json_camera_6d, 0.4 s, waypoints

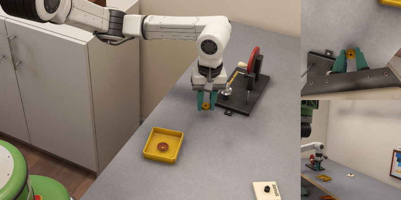R 166 14 1374, -1 78 63, -100 3 -5, 26. Base. Camera 914, 1 -78 -63
{"arm": {"position": [0.166, 0.014, 1.374], "rotation": [0.053, 0.627, -0.777, -0.999, 0.026, -0.047], "gripper": 0.026}, "base": [0.000, 0.000, 0.000]}

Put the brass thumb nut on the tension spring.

{"arm": {"position": [0.185, -0.046, 1.347], "rotation": [0.321, 0.596, -0.736, -0.947, 0.196, -0.255], "gripper": 0.024}, "base": [0.000, 0.000, 0.000]}
